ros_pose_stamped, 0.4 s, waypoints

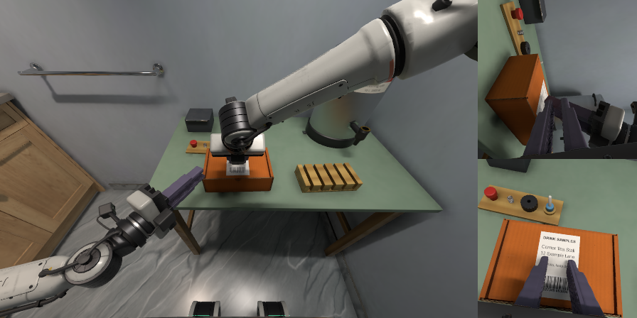R 520 5 103, 50 1 -87, 2 -100 0, 32. L 431 114 135, 85 -52 -9, 11 1 99, 13. Base. Head 0 46. Camera 151 0 486, 70 0 -72, 0 -100 0
right_pose: {position: {x: 0.5197, y: 0.0045, z: 0.1033}, orientation: {x: -0.966, y: -0.009, z: -0.258, w: 0.003}}
right_gripper: {position: 0.0318}
left_pose: {position: {x: 0.4311, y: 0.1141, z: 0.1353}, orientation: {x: 0.632, y: 0.380, z: 0.311, w: 0.599}}
left_gripper: {position: 0.0132}
base: {forward: 0.0000, left: 0.0000, turn_left: 0.000}
head: {pan: 0.000, tilt: 0.801}

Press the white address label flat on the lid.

right_pose: {position: {x: 0.4933, y: 0.0034, z: 0.0923}, orientation: {x: -0.966, y: -0.009, z: -0.258, w: 0.003}}
left_pose: {position: {x: 0.4309, y: 0.1139, z: 0.1358}, orientation: {x: 0.632, y: 0.380, z: 0.311, w: 0.599}}
base: {forward: -0.0001, left: 0.0000, turn_left: 0.000}
head: {pan: 0.000, tilt: 0.800}
